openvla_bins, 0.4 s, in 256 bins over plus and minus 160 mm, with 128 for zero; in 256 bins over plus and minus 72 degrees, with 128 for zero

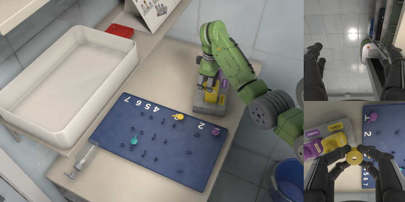R 223 -63 1120, 8 63 77, -48 70 -53, 11, tips 19 -14 146, 18 14 146, -18 15 146, -18 -14 146. L -203 456 721, 7 64 77, 51 -68 52, 126, tips 18 74 147, 18 -74 147, -18 -74 147, -18 74 147. Base. Camera 1873, -7 -64 -77

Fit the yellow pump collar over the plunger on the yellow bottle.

133 111 122 126 110 106 0 128 128 128 128 128 128 128 128 128 128 128 128 128 128 128 128 128 128 255 128 128 128 128 128 128 128 128 128 128 128 128 128 128 128
